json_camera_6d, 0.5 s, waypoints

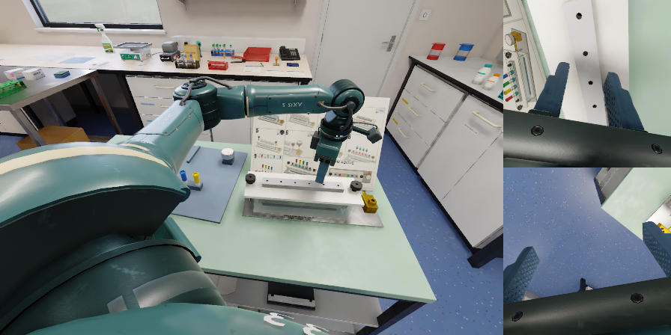R 356 9 100, 0 76 64, -68 -48 56, 110. L 191 16 562, 0 76 64, -47 57 -68, 38. Base. Head 47 40. Camera 514, 0 -77 -64
{"right": {"position": [0.356, 0.009, 0.100], "rotation": [-0.737, 0.435, -0.517, -0.676, -0.476, 0.563], "gripper": 0.110}, "left": {"position": [0.191, 0.016, 0.562], "rotation": [0.885, 0.300, -0.356, -0.465, 0.570, -0.677], "gripper": 0.038}, "base": [0.000, 0.000, 0.000], "head": [0.827, 0.700]}

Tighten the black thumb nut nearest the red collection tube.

{"right": {"position": [0.356, 0.009, 0.100], "rotation": [-0.737, 0.435, -0.517, -0.676, -0.476, 0.563], "gripper": 0.110}, "left": {"position": [0.132, 0.012, 0.567], "rotation": [0.892, -0.292, 0.345, 0.451, 0.576, -0.682], "gripper": 0.038}, "base": [0.000, 0.000, 0.000], "head": [0.825, 0.699]}
